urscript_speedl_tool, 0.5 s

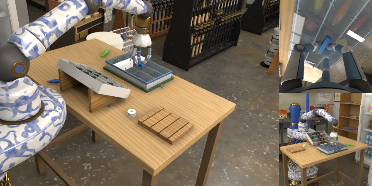R 40 585 1205, -1 100 -3, 71 3 70, 11, tips 0 -21 146, 8 7 143, -6 7 146. Base. Camera 647, 3 53 85, 100 -6 0

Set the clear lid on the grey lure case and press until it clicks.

speedl(in_tool([-0.001, -0.007, -0.073, 0.00, 0.00, 0.00]), a=5)
rq_move(151)
set_thumb([0.000, -0.042, 0.001])
set_index([0.046, 0.023, 0.007])
set_middle([-0.055, 0.027, 0.001])
set_base([0.000, 0.000, 0.000])
